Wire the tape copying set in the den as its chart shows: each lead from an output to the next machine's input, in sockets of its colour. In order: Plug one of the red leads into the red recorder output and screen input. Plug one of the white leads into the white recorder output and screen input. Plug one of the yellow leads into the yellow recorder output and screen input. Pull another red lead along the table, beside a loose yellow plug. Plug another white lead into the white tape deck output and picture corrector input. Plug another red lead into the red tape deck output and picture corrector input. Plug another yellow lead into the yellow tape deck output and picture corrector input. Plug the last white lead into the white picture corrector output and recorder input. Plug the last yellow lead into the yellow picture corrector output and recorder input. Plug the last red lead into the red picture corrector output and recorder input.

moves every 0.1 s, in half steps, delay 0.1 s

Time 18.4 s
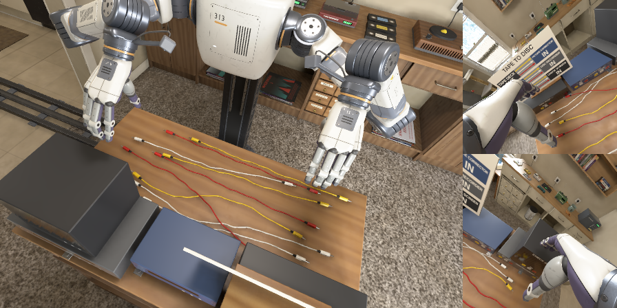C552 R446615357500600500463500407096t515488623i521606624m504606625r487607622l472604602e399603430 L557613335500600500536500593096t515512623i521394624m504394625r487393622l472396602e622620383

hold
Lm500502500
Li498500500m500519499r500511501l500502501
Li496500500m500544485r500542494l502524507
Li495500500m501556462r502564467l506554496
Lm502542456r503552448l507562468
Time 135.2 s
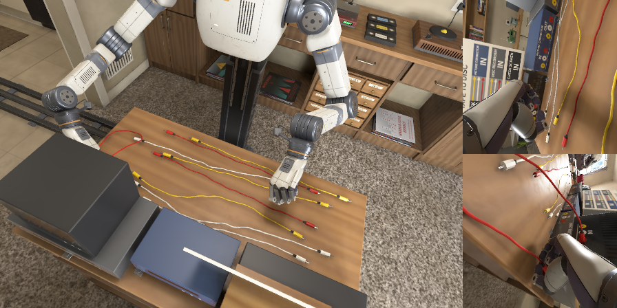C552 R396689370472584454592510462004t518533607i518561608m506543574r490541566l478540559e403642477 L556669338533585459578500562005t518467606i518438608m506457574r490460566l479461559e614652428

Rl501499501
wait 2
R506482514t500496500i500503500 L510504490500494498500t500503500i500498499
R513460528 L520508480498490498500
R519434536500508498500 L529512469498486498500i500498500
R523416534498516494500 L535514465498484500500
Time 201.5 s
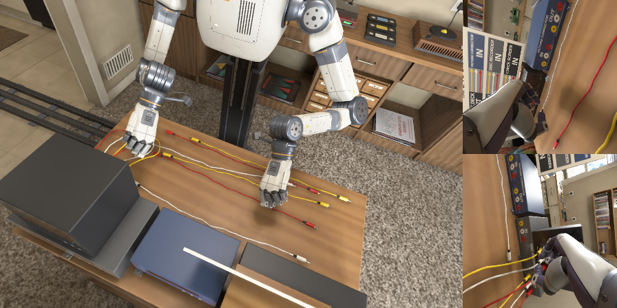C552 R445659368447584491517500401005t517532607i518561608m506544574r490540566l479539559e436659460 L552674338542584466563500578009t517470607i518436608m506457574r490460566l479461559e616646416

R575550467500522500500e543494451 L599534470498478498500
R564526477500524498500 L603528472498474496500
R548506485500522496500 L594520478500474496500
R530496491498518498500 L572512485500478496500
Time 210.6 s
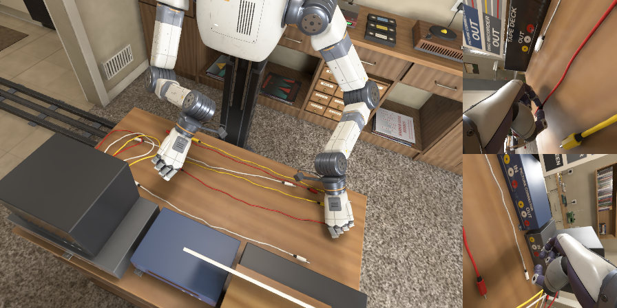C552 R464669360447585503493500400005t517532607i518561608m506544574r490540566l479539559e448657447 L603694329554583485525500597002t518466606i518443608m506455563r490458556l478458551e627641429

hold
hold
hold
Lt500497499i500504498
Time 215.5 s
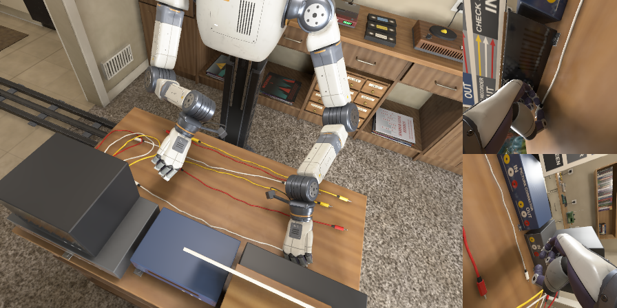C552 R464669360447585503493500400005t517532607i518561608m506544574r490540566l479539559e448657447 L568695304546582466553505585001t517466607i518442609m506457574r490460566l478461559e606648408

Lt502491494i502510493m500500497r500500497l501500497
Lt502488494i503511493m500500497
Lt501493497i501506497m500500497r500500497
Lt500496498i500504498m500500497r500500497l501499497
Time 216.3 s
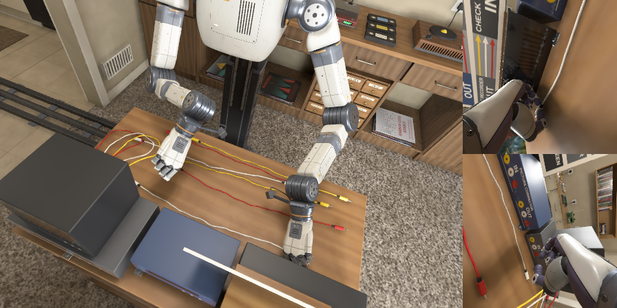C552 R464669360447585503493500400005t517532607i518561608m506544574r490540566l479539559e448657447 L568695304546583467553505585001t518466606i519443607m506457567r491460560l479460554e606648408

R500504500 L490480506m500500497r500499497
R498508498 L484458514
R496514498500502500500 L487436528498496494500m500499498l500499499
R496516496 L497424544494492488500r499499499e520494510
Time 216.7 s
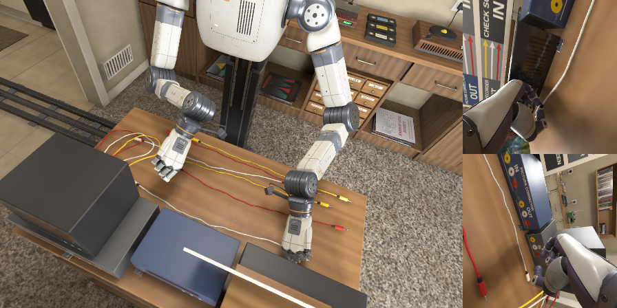C552 R463671360447585503493500400009t517530607i517564608m506544574r490540566l479539559e448657448 L566688307547582467552505585001t518466606i518443608m506456564r491459557l479460552e607648409

R496520496500502502500 L513420560490486482500
R494522494500502502500 L529420567486482476500t501491495i502509495m500499499r499499499l500499499
R494526494500504502500 L541422573483480472500t501489495i502510495r500498499
R494524494500504502500 L543424573483480470500t501487494i502511494
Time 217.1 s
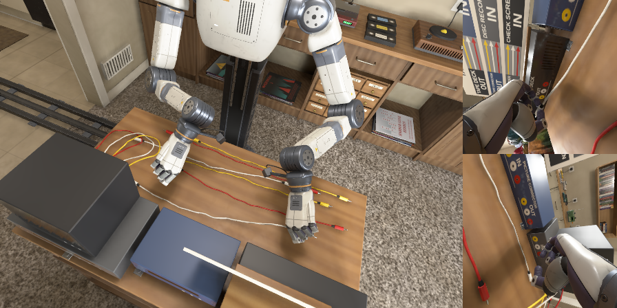C552 R462675359446584505491500400009t517530607i517564608m506544574r490540566l479539559e449657448 L571672319561571465544506589001t518466606i519443608m506455563r490458556l478459551e613647413

R494524496500504502500 L543426575483478470500t501486492i502513492
R494524496500504502500 L543424573483478470500t502484491i503514491
R494526496 L543426571483480470500
R496524494500502502500 L539430567485480472500t502484491i502515491
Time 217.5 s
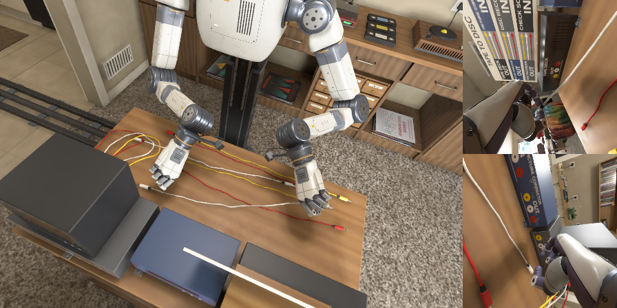C552 R461680358445584506488500401009t517530607i517564608m506544574r490540566l479539559e449657449 L580657333577555467534509594001t517465606i519443608m506455563r490457556l478458551e618646418

R496518496500502502500 L531446553488484478500e518488506
R498512496 L523462538492488484500
L514480520496494490500
Lt502485492i503514492
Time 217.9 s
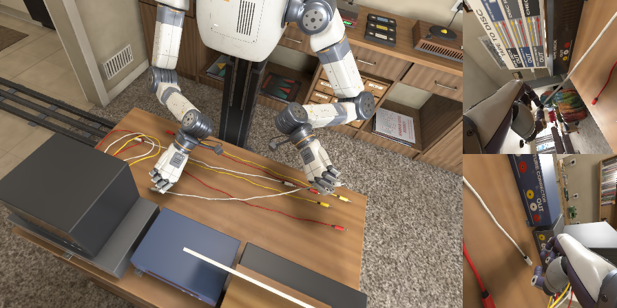C552 R460683357445583507488500401009t517530607i517564608m506544574r490540566l479539559e450658449 L585648342585544470527512595001t517465607i518443608m506455563r490457556l478458551e621644420

L500498500500498498500t502490495i502509495
Lt502492496i502508496
hold
hold
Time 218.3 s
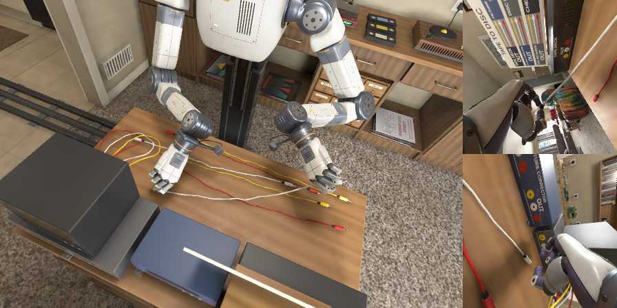C552 R460682357445583507488500401009t517530607i517564608m506544574r490540566l479539559e450658449 L585648342585543471527512596001t517465607i519443609m506455563r490457556l478458551e620644419

hold
R494520492
R488540484502498500500
R486554482502496500500
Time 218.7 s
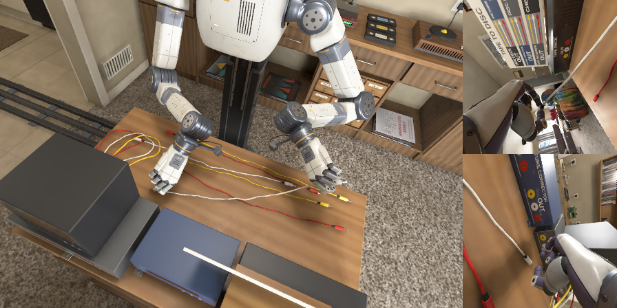C552 R459686356445583507488500401009t517530607i517564608m506544574r490540566l479539559e449657449 L585648342586543471527512596001t517465607i520444609m506455563r490457556l478458551e620644419

R490552486
R496542494
R500530498
hold
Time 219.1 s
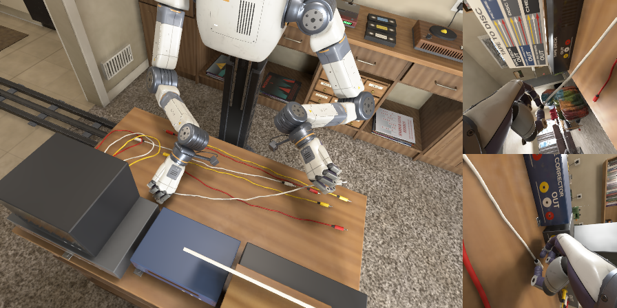C552 R458694354445583507489501401009t517530607i517564608m506544574r490540566l479539559e450658449 L585648342586543471527512596001t517465607i520444609m506455563r490457556l478458551e620644419

R500506500
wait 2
Rt500505500i500495500
hold
Ri501495500
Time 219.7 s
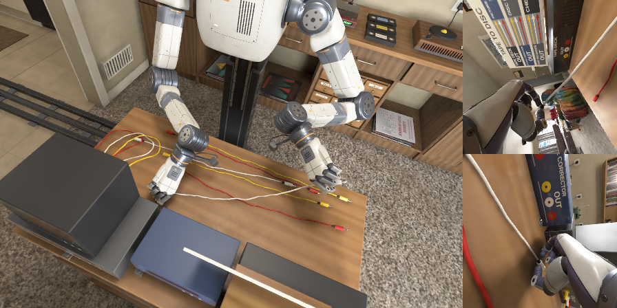C552 R458695354445583506489500401006t517532607i518563608m506544574r490540566l479539559e450658449 L585648342586543471527512596001t517465607i520444609m506455563r490457556l478458551e620644419

Rt500502500i500495500
Ri500495500
Rt500497500
Rt501502498i501496498m500500499r500500499l500500499
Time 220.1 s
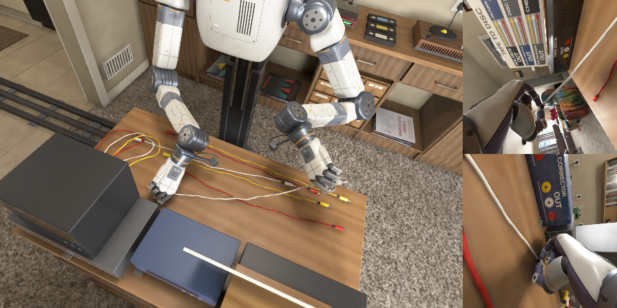C552 R458694354445583506489500401002t517534607i518558608m506544574r490540566l479539559e450658449 L585648342586543471527512596001t517465607i520444609m506455563r490457556l478458551e620644419

Rt502509494i502492494m500500497r500500497l500500498
Rt502515491i503488492l501500497
Rt501514492m500500497r500500497
Rt502515492i503487493m500500497r500500497l501501497
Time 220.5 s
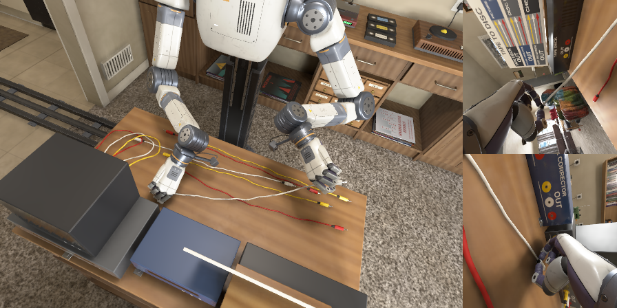C552 R458695354445583506489500401001t518534606i519557607m506544572r490540564l479539557e450658449 L585648342586543471527512596001t517465607i520444609m506455563r490457556l478458551e620644419

Rm500500497
Rm500500497r500500497l500500498
Ri503486492m500500497r500500497l500500498
hold
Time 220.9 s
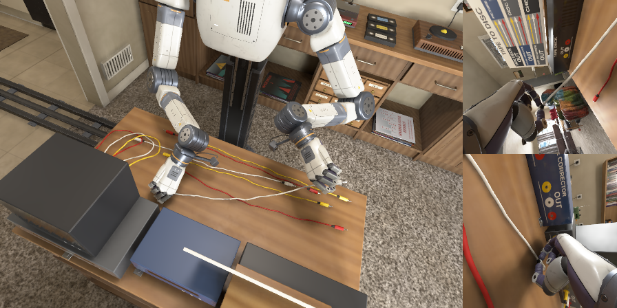C552 R458695354445583506489501401001t518534606i518557607m506544567r490540560l479540554e450658449 L585648342586543471527512596001t517465607i520444609m506455563r490457556l478458551e620644419

Rm500500497r500501497l500501498
Le484520520
Rm500500497l500501498 Le465540539
Le451554551
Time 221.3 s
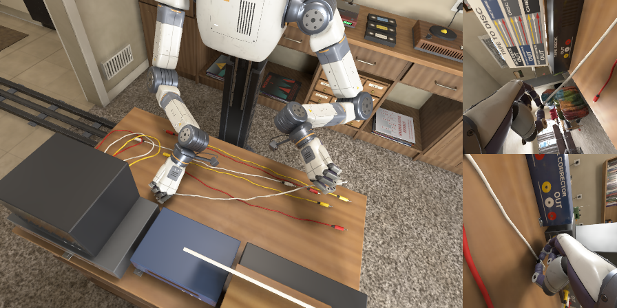C552 R458695354445583506489501401001t518534606i519557607m507544564r490541557l478541552e450658449 L585648342585543471527512596001t517465607i520444609m506455563r490457556l478458551e617647423

Rt501515492m500501498r500501499l500501499 Le445552551
Le439550551
Le435546549
Rr500502499 Le429544547
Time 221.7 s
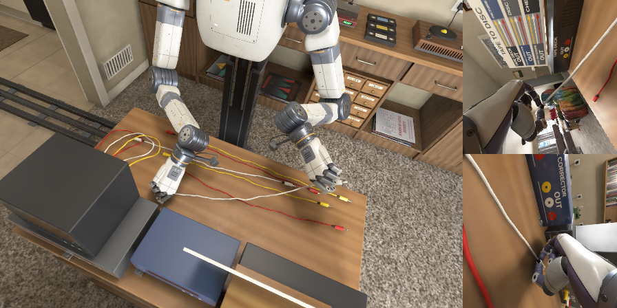C552 R458695354445583506489500401001t518534606i518557607m507545562r490542556l478542551e450658449 L585648342585543471527512596001t517465607i520444609m506455563r490457556l478458551e606657432

Lt502492496i500508495e425540547
Le419534546
R502498500 L498502498500504500500t503492496i501507495e433524537
R508486500 L498510492504510500500t502492496e470512525
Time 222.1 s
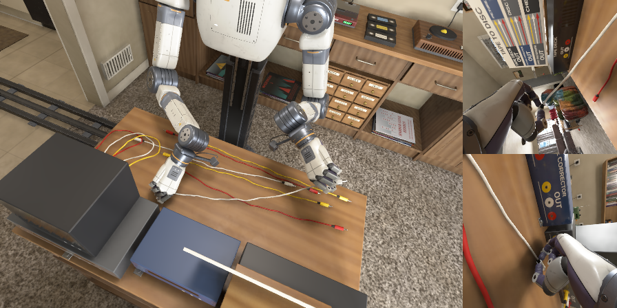C552 R458695354445583506489501401001t518535606i518557608m507545562r490543556l478542551e450658449 L585648341585543471527512596001t519466607i518444608m506455563r490457556l478458551e591664440

R518470498500498502500t502514492i503487492 L498516486508518500500
R530450495t501509495i502491495e506492484 L500520478510528502500
R544440497498492506500t500506497i501494497 L502516476512534504500
R558430497498484510500 L504508478510536506500t500491495
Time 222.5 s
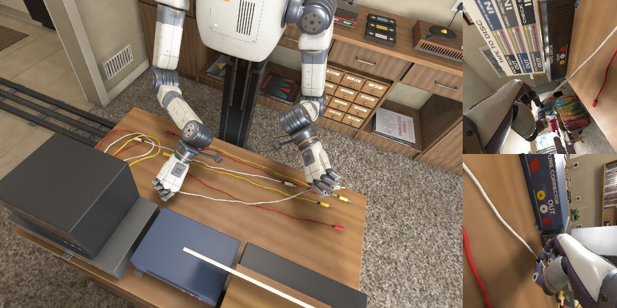C552 R463687354443582505491500400001t518534606i519557608m507545562r490543556l478542551e451657447 L585651337579546460542506590002t519466607i519444608m506455563r490457556l478458551e596662441

R572428497498474514500e507486472 L504500482510536508500t500489494i501509495
R578426497498468516500t501506497e495476460 L506496486508536510500
R580430498498466518500e489470456 L508494486510536510500
R578436499500464518500t501507497i501493496e487464452 L508496484510538510500t501487493i502510494
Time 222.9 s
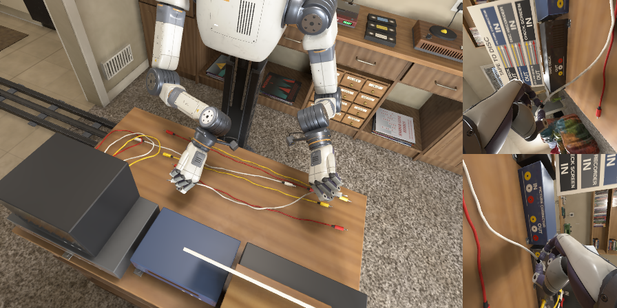C552 R476674353436577494508499400001t517534606i518557608m507545562r490543556l478542551e452654442 L585651334567552447560504580001t519466607i518444608m506455563r490457556l478458551e607658441

R576444497500464514500e489464452 L506498482510538508500
R568456493500464510500t501508496e483462454 L502504480512540506500
R562470491502466504500t500506497i501494496e487470464 L500506478514540506500t501488493
R554480489502466500500t501508496i502492495 L498508478514538504500
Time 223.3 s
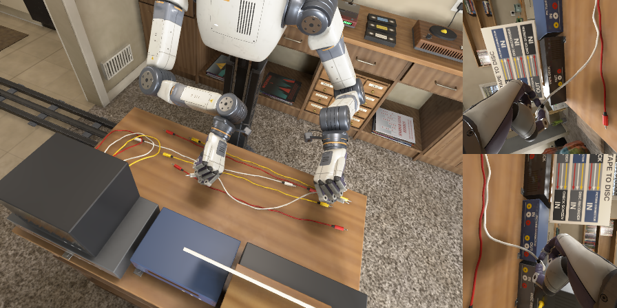C552 R491663351433570476534500406001t517534606i518557608m507545562r490543556l478542551e449646431 L585652330548560436580500560001t519466607i519444608m506455563r490457556l478458551e626644438

R552484489502466496500t501506497i502494496 L496512478514538502500t501486492i503512493
R548488487502466496500 L494514478514538502500t501487493i502510494
R546492487502466496500i501494496 L494514476514540500500t501486492i503512493
R546494485502466496500 L494518474514540500500t501484491i503513492
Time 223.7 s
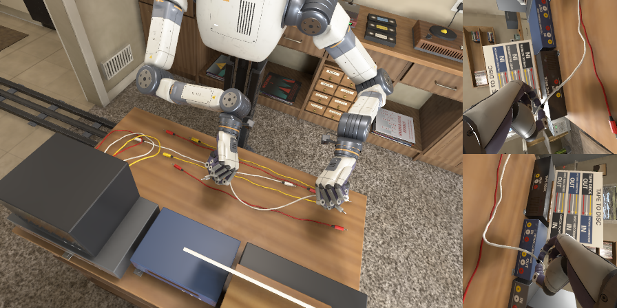C552 R501661348441572463555501416001t518534606i520557608m507545562r490543556l478542551e448644429 L583654325530566431593496537001t519466607i518444608m506455563r490457556l478458551e638628432

R546496485504466494500 L492520474514540500500t501483490i503514491
R544500481504466494500 L489524472516538500500e527400433
R538508481504468494500t501508496i501493496 L491528472516536498500
R532518477506470494500t501509496i501491495 L493534468514536498500
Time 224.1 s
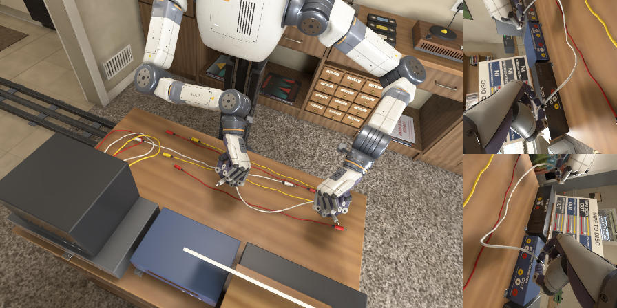C552 R510661345453575453572501431001t518534606i519557608m507545562r490543556l478542551e448642427 L581659320514573433599492512001t519466607i519444608m506455563r490457556l478458551e644609419

R524530476508472492500t501511495i501490494 L493542468514536496500
R515548468508472492500t501513494i501488493 L489554464514538496500i503514492
R509564462510472492500t502514492i503487492 L483566462514540494500t501487493i502511494
R505578456512470492500t502514492i502486491 L479578460514540492500t501485491i503512492
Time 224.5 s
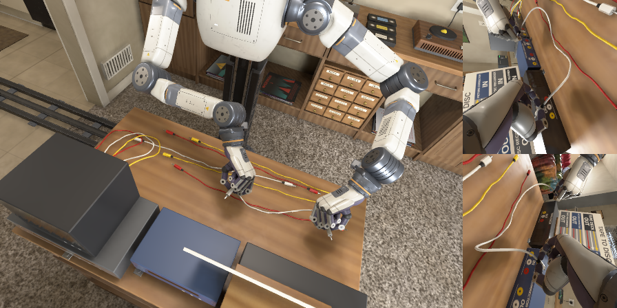C552 R514668340464578449582501443000t517535606i523556608m507545562r490543556l478542551e447640426 L580667314502578437599490490001t519466607i518444608m506455563r490457556l478458551e640612412

R503582454512472492500t503515492i498485490e489468472 L477580460514536492500t501484490i503514491
R499578458512474492500i503485490e489452460 L479576460512532492500t501484490i501515490
R495564460508482494500e493444458 L481564462510524494500
R491548464504490496500e503454466 L485546466506514496500
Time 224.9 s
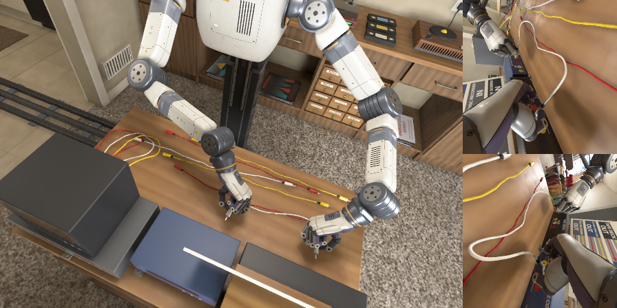C552 R515683331477584451591501459001t518534607i519556608m507545562r490543556l478542551e446635421 L575683306492583445593487466001t518465607i519443608m506455563r490457556l478458551e625626400

R489532472502496498500e506468476 L488532476t501485491i502514491
R492516486e504484488 L494516486t501486492i501513492
R498504496t502515491i502486491 Lt501491495i501509495
Rt501511494i501490494 L502498500498500498500t501492496i501508496
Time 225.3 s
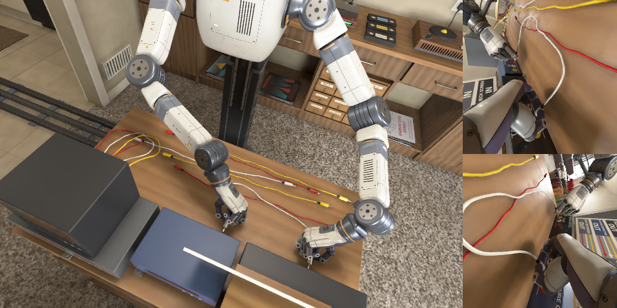C552 R514688327479585451592501462001t518535607i519557608m507545562r490543556l478542551e447628416 L573688302490584447592487462001t518465607i520443609m506455563r490457556l478458551e616629393

Rt501508496i500493496
Ri501493496
hold
hold
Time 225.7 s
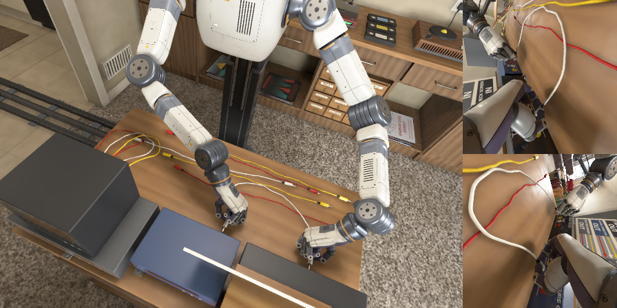C552 R514688327479585451592501462001t518534607i518557608m507545562r490543556l478542551e447628416 L573688302491584446591486462001t518465607i518443609m506455563r490457556l478458551e616629393

R498500490 L494502492
R496500482 L488502486
R494500478 L486502480
R494502480 L490502482
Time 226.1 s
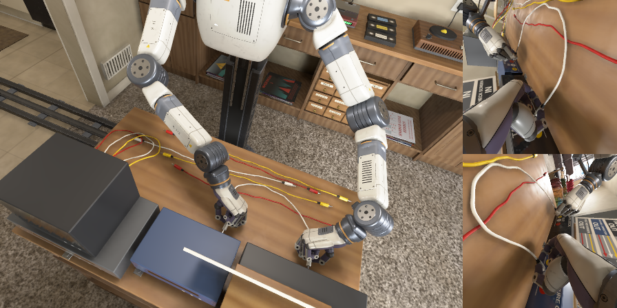C552 R513688325479585451592501462001t518534607i518557608m507545562r490543556l478542551e448627416 L572688301491584446591486462001t518465607i518443609m506455563r490457556l478458551e614630392

R496500486 L492502486
R498498490 L494500490
hold
hold
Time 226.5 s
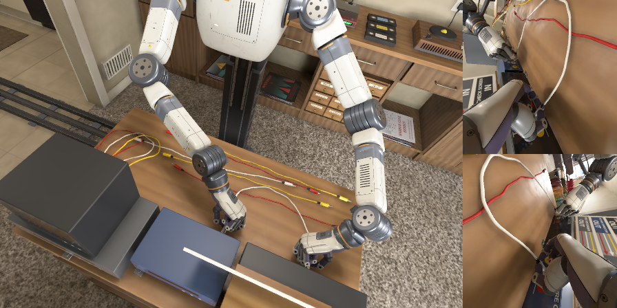C552 R513688322479585451592501462001t518534607i518557608m507545562r490543556l478542551e450626415 L570689298491584446592486462001t518465607i518443609m506455563r490457556l478458551e611630390

hold
R498500496 L500500496
R496502494 L500500494
L500500494
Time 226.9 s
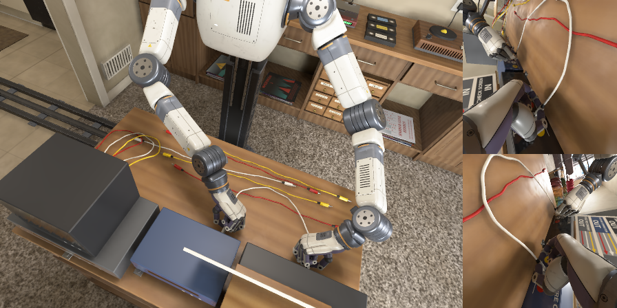C552 R512688322479585451592501462001t518534607i518557608m507545562r490543556l478542551e450626414 L570688298491584446591486462001t518465607i518443609m506455563r490457556l478458551e611630389

hold
R498500498t501510495i502491495
Rt501509496i502492496
Rt501508496i502493496
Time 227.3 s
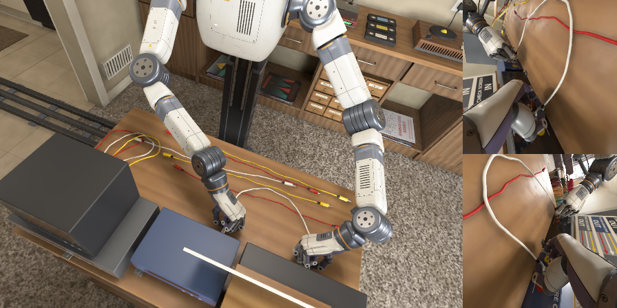C552 R512688321479585451592501462001t518535607i519557608m507545562r490543556l478542551e450626414 L570689297491584446591486462001t518465607i518443609m506455563r490457556l478458551e610630389

Ri501493496 L500500498
hold
hold
R498500498 L500500496
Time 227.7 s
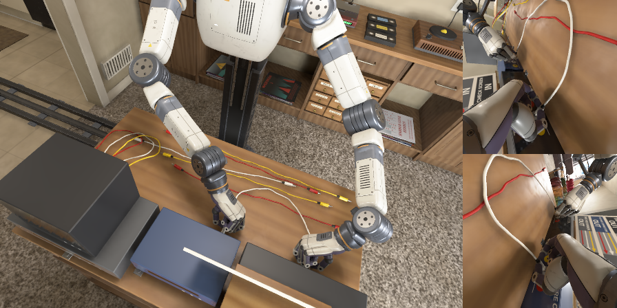C552 R512688321479585451592501462001t518535607i519557608m507545562r490543556l478542551e450626414 L570688297491584446591486462001t518465607i518443609m506455563r490457556l478458551e610630389

R496500496 L500500494
L500498494i502508495
R496502496t500509495i501491495 Lt501490495i502510494
Rt500511494i501490494 L500500496t501489494i502511493
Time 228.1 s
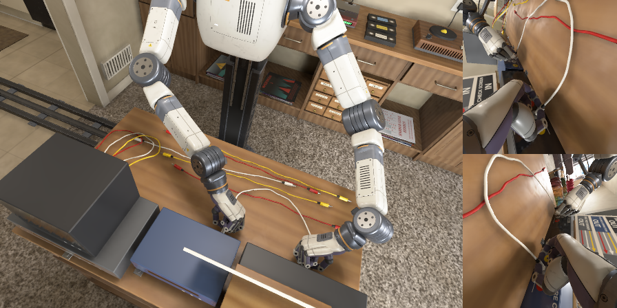C552 R512688321479585451592501462001t519534607i519557608m507545562r490543556l478542551e450626414 L570688297491584446591486462001t518465607i519443609m506455563r490457556l478458551e610629388

Rt501513493i502488493 Lt501487493i502513492
Rt501514492i503487492 Lt501486492i503514491
R496500494t501517490i503485490 Lt501484491i503515490
R494500490 L500502496
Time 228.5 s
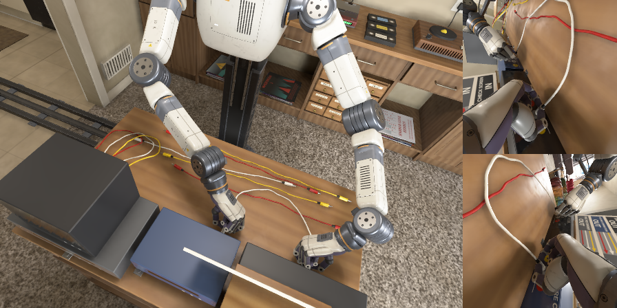C552 R512688321479585451592501462001t518534607i518557608m507545562r490543556l478542551e450626414 L570688297491584446591486462001t518465607i519443609m506455563r490457556l478458551e610629388

R494500488
Rt501516491
hold
R496502494
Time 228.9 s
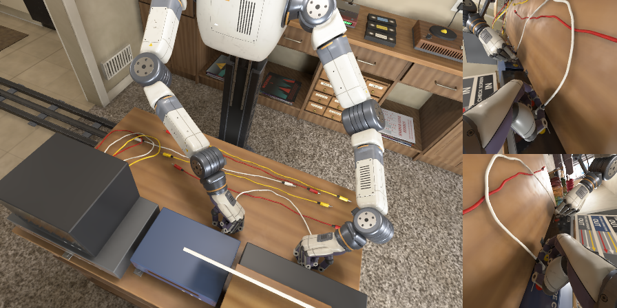C552 R511688320479585451592501462001t519535607i520557608m507545562r490543556l478542551e451625414 L571688297491584446591486462001t518465607i519443609m506455563r490457556l478458551e609629388

hold
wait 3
L498500492
L498500490
L496500490
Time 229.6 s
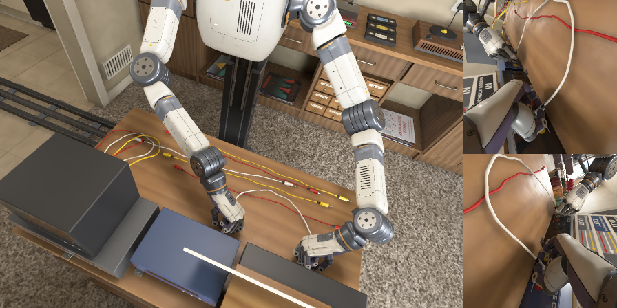C552 R511688320479585451592501462001t519535607i520557608m507545562r490543556l478542551e451625414 L571688296491584446591486462001t518465607i519443609m506455563r490457556l478458551e609629388

L498502490
L498502492
hold
hold
